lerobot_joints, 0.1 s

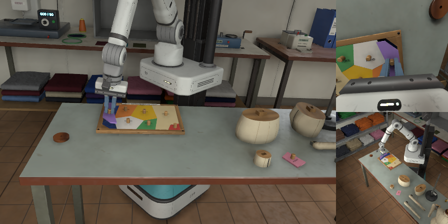R joints -21 37 115 -15 30 -12, 511 140 802, 2 -13 -99, 72 -69 11, 12. Torso joints 467. Base. Camera 1059 948 1294, -66 -60 -45, -70 71 7
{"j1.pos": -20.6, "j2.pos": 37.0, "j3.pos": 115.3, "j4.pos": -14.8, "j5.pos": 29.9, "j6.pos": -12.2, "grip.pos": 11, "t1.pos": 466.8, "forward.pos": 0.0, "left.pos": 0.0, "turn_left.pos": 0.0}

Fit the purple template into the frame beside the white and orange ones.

{"j1.pos": -20.7, "j2.pos": 37.8, "j3.pos": 115.2, "j4.pos": -15.3, "j5.pos": 29.2, "j6.pos": -11.5, "grip.pos": 0, "t1.pos": 466.9, "forward.pos": 0.0, "left.pos": 0.0, "turn_left.pos": 0.0}
